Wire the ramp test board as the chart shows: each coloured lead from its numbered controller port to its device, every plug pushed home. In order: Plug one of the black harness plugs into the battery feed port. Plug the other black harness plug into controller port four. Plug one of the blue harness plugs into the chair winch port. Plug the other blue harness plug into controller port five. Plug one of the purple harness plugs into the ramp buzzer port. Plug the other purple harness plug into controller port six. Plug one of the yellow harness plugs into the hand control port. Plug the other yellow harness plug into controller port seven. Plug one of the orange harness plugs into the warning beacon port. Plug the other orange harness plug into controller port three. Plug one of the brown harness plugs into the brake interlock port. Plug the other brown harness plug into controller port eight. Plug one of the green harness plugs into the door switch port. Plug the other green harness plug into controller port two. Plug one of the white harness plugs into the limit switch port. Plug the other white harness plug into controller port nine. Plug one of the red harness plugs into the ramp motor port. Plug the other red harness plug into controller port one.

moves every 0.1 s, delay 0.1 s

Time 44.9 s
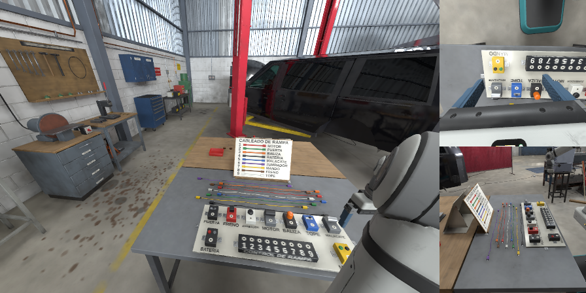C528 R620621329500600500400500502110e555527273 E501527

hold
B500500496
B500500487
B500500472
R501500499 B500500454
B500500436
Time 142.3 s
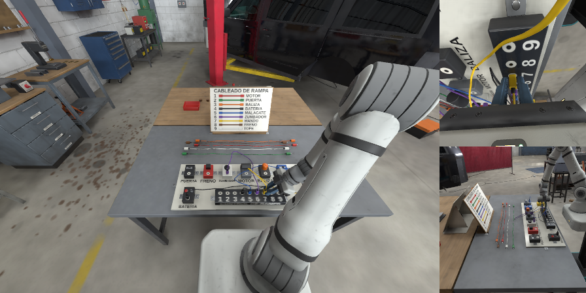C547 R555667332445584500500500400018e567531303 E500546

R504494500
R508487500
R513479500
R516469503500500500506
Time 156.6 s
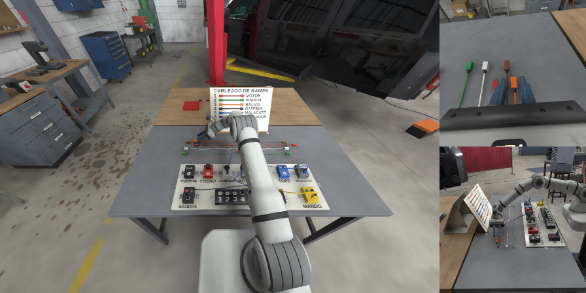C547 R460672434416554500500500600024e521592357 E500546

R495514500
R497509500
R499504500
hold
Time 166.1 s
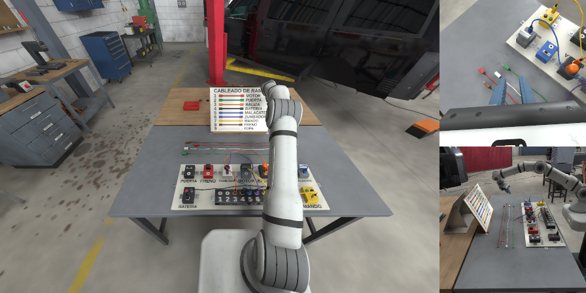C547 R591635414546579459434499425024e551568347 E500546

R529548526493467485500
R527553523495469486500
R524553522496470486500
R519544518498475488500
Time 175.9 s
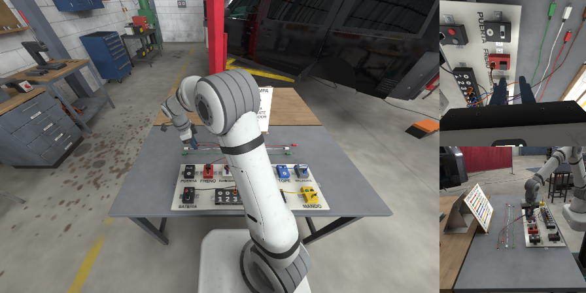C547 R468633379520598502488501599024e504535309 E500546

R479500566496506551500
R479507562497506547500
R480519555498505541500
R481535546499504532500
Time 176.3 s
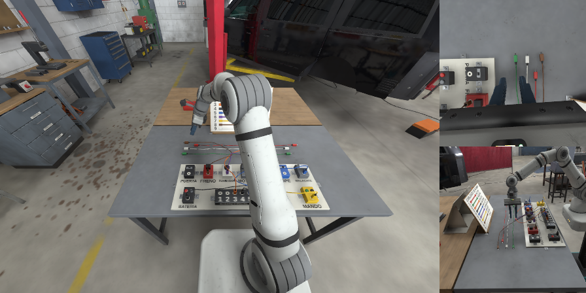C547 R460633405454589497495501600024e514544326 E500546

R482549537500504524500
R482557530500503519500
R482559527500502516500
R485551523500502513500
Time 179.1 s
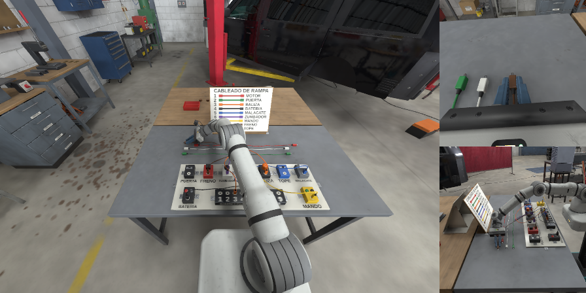C547 R442678430416554492491500600013e512600357 E500546

hold
R501494500
R504487500
R511473498
R519460495
R527447492
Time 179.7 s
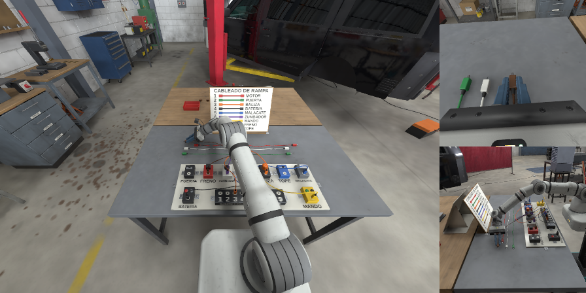C547 R444673430416554493491500600013e513595356 E500546

R533441490
R537438489
R538439487500498499500
R538447484500492496500
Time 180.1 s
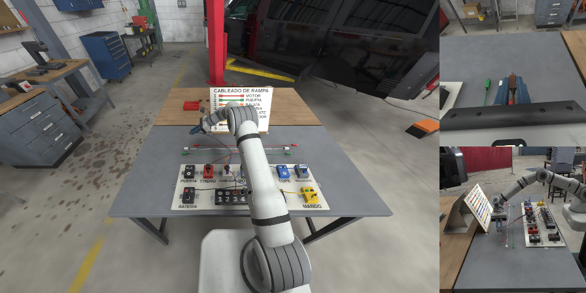C547 R456650426416554493492500600013e520574350 E500546

R538459479501483493500
R538476473503470489500
R539490467505460485500
R539498463508455484500
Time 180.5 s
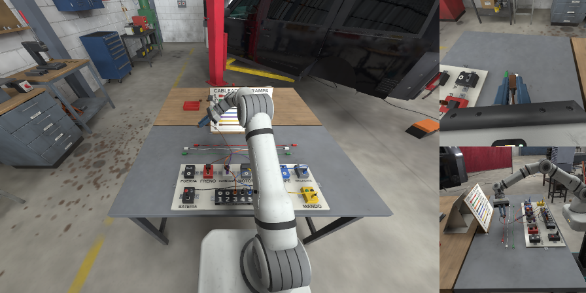C547 R472633418424561477470498595013e526563345 E500546

R539500462511453484500
R540500461514452486500
R541500461515451488500
R541500461517451491500
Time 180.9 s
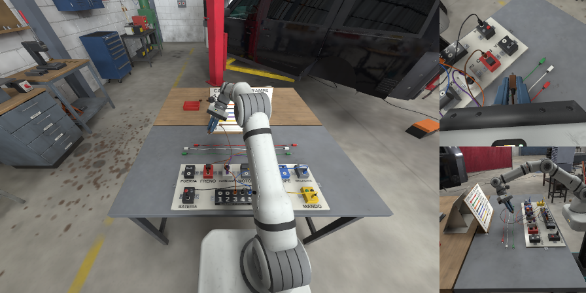C547 R487632403463580452419498559013e523560342 E500546

R541499463518451494500
R542499463519451498500
R541500463519451501500
R541500463519451505500
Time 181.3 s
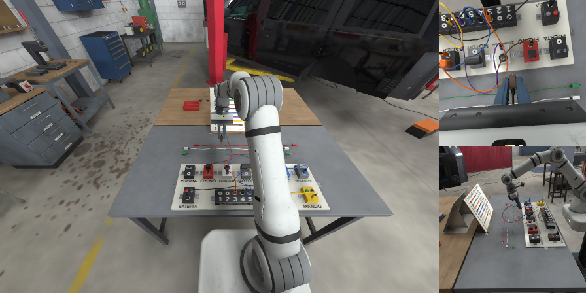C547 R506633385503594466401499487013e523536320 E500546

R541500464517452508500
R541500464515452511500
R540500464514454513500
R538500465511459514500
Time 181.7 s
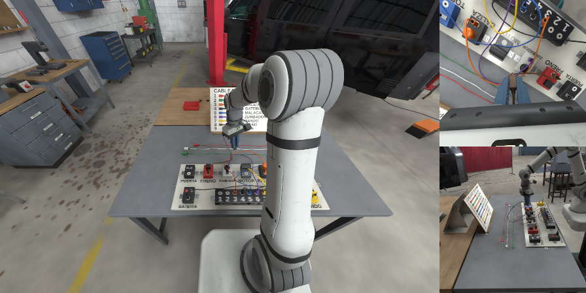C547 R520633372506599491426499433013e530524300 E500546

R537500466509465515500
R539501465507471517500
R543501460506476520500
R546501456505480522500
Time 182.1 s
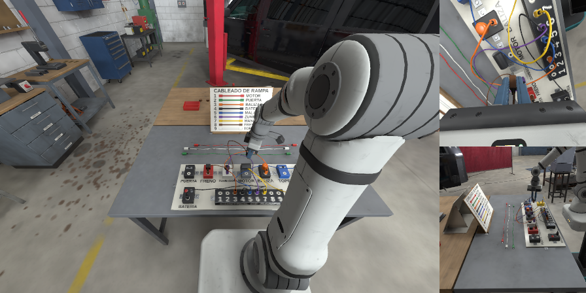C547 R538633356481598505472499404013e540518279 E500546

R548503454504482523500
R544510457502485521500
R536522465501488517500
R526535475500492511500
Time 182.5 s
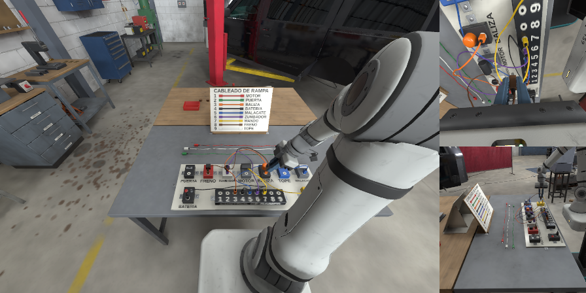C547 R555635340455589504492501400013e547518279 E500546

R517546484
R510546490499498501500
R505536494
R503522497
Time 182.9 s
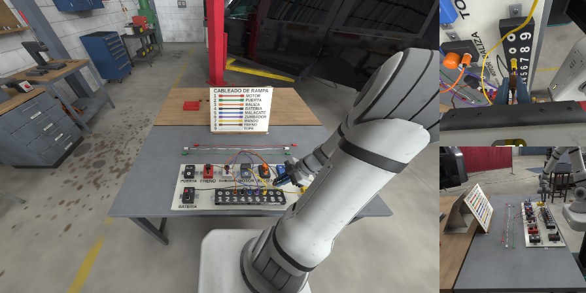C547 R563651332445584501499500400013e562525292 E500546

R501509498
hold
hold
hold
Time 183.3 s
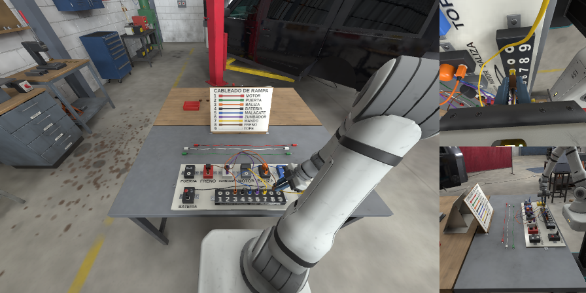C547 R564657331446584501499500400013e566527295 E500546

R500507501
R501514501
R501519501
R501519501
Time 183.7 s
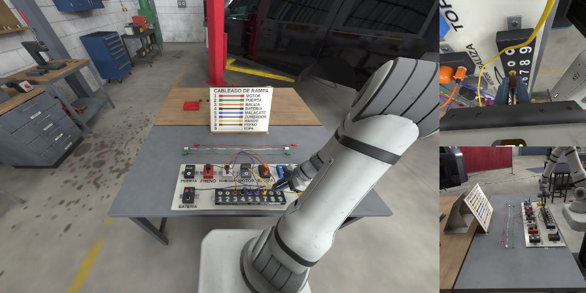C547 R564660331446584500499500400013e567528297 E500546

R500516500
R500512500
R500510500
R500511500
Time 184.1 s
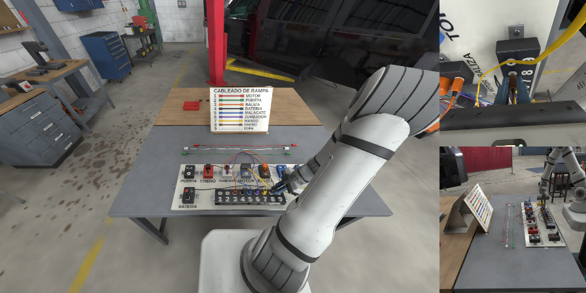C547 R564666332445584500499500400013e571532302 E500546

hold
hold
hold
R500502501
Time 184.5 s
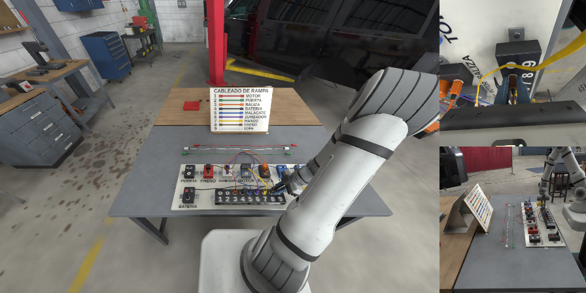C547 R564667332445583501499500400013e573533303 E500546

R500499501
hold
hold
R500499500500500500510
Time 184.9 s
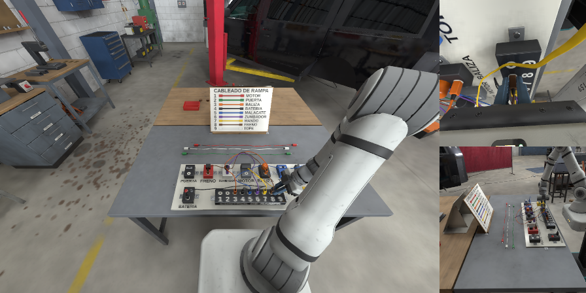C547 R564667332446584500499500400013e572532303 E500546

R500499500500500500505
hold
R500499500
R501499500
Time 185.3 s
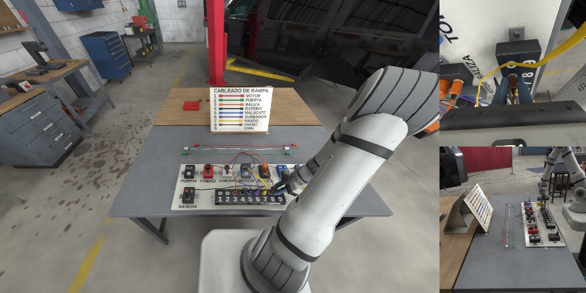C547 R564667332446584500499500400018e572532302 E500546

R503495500
R506490500
R511481501
R515473502500500500506
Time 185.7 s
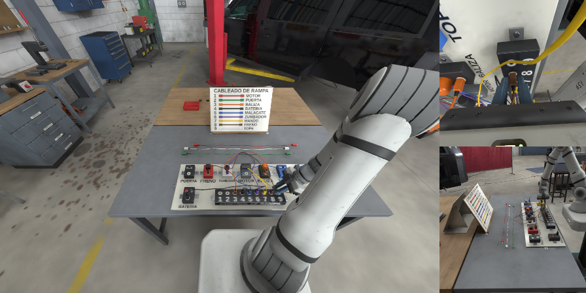C547 R566664332446584500499500400018e571531301 E500546

R516461505
R515452510500500499500
R514447519500500495500
R514449529500500490500
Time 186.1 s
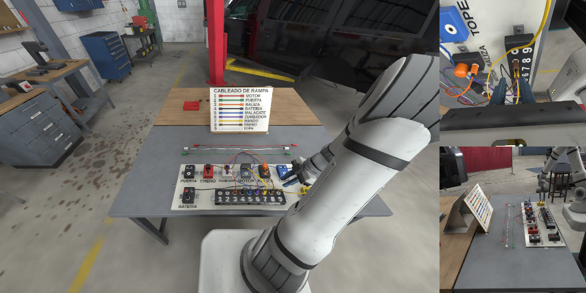C547 R572647335447585501499500400024e565526292 E500546

R518462542499500478500
R524477553499500466500
R527490561500500457500
R528496565501500453500
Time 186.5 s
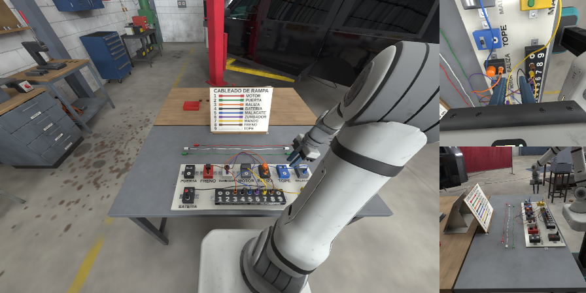C547 R581633352480598499499499400024e554521288 E500546

R527499566501499452500
R526500565501499453500
R525509560501499457500
R524522554502499463500
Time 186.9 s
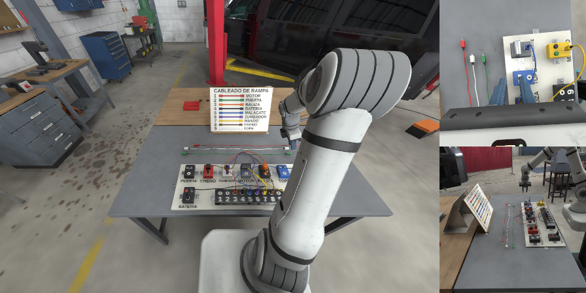C547 R592633377543590498499499400024e548526302 E500546

R523538545501499471500
R521551536501499478500
R520558528500500482500
R519558525500500484500
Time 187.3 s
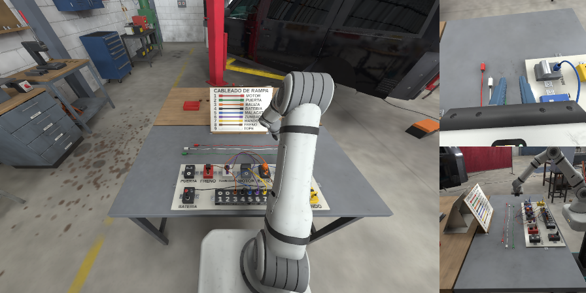C547 R601649395574568499499500400024e547541326 E500546

R515548520500499487500
R511534514500499491500
R506518506
R502508502
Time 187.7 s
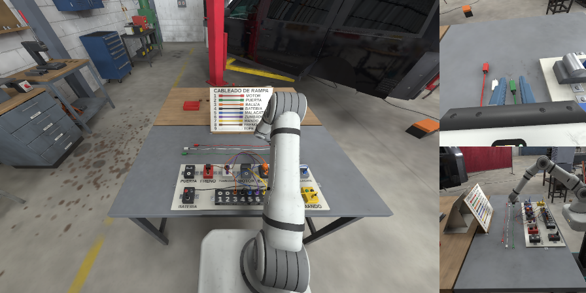C547 R606665402583555498498500400024e549561343 E500546

hold
hold
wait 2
R502503499500499500500
R503507500500498499500
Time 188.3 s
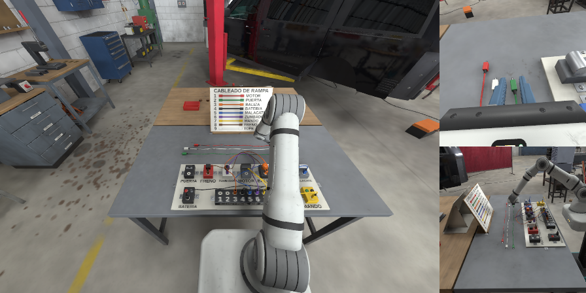C547 R607667402584555499499500400024e549563344 E500546

R505513500500496499500
R506518500500495500500
R507520500500494500500
R506519500500494500500
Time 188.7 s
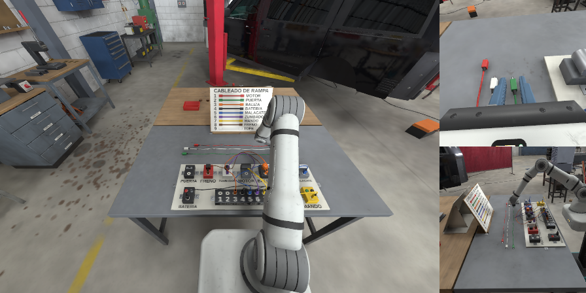C547 R609671402584554503503500400024e550565346 E500546

R504515500500495500500
R503510500500497500500
R502505500
hold
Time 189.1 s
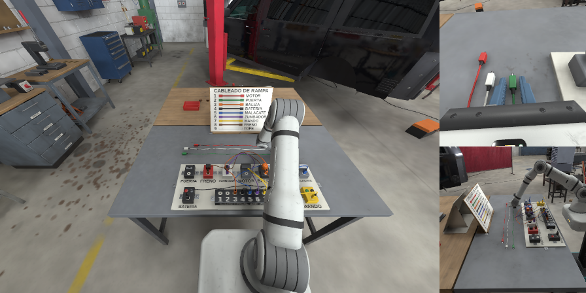C547 R610678402584554508510499400024e552568347 E500546

hold
R500499500500499500476
hold
hold
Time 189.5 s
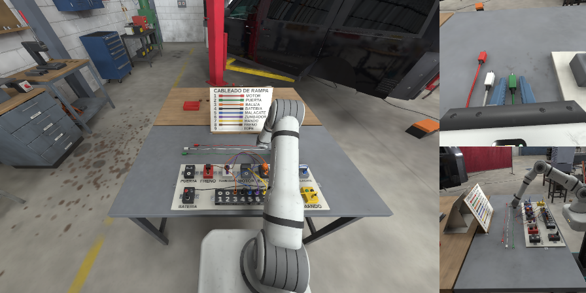C547 R611678402584554509511499401024e553568347 E500546

hold
hold
hold
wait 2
R499494499500501500500
